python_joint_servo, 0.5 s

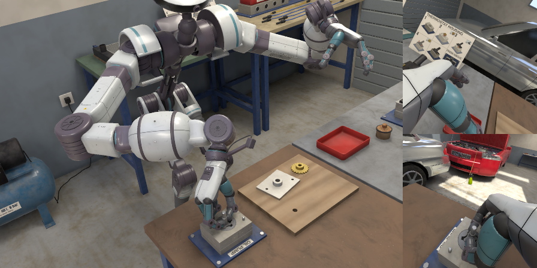R joints 113 50 -78 103 -142 101 -54, 858 -324 59, 36 6 -93, 27 -96 5, 4, tips 25 40 133, 27 71 136, 9 56 78. L joints 69 59 -1 132 57 -86 101, 686 308 272, 46 -65 -61, -76 -64 12, 119, tips 21 13 152, 30 -130 154, 6 -130 154. Torso joints 285. Camera 1495 -694 810, -75 39 -53, 52 85 -11
right.servo_j([1.975, 0.871, -1.356, 1.794, -2.474, 1.762, -0.937])
right.gripper.move(0.004)
right.move_thumb(0.025, 0.040, 0.133)
right.move_index(0.027, 0.071, 0.136)
right.move_middle(0.009, 0.056, 0.078)
left.servo_j([1.201, 1.028, -0.026, 2.305, 0.997, -1.509, 1.767])
left.gripper.move(0.119)
left.move_thumb(0.021, 0.013, 0.152)
left.move_index(0.030, -0.130, 0.154)
left.move_middle(0.006, -0.130, 0.154)
torso.move(0.285)

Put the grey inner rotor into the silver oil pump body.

right.servo_j([2.018, 0.890, -1.328, 1.896, -2.428, 1.808, -0.977])
right.gripper.move(0.022)
right.move_thumb(0.025, 0.028, 0.134)
right.move_index(0.025, 0.089, 0.134)
right.move_middle(0.009, 0.056, 0.086)
left.servo_j([1.200, 1.028, -0.024, 2.304, 0.997, -1.508, 1.766])
